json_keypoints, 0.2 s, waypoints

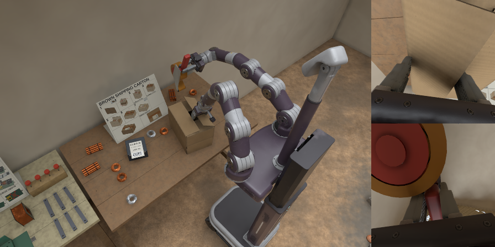R 652 12 456, 15 99 -2, -94 13 -33, 26. L 485 31 215, 36 -13 -93, 31 95 -1, 75. Base. Camera -263 810 1494, 46 -41 -78, -67 -74 -1
{"right": {"points": [633.7, -106.6, 458.9, 673.2, 9.0, 463.7, 629.9, 15.2, 448.6]}, "left": {"points": [442.3, 45.9, 326.0, 499.9, 75.7, 214.4, 470.1, -14.6, 215.4]}, "base": [0.0, 0.0, 0.000]}

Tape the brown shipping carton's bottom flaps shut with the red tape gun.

{"right": {"points": [634.4, -106.3, 459.1, 668.5, 10.0, 462.3, 636.1, 14.7, 450.8]}, "left": {"points": [442.5, 47.1, 319.3, 499.1, 78.0, 207.6, 469.5, -12.0, 207.9]}, "base": [0.0, 0.0, -0.001]}
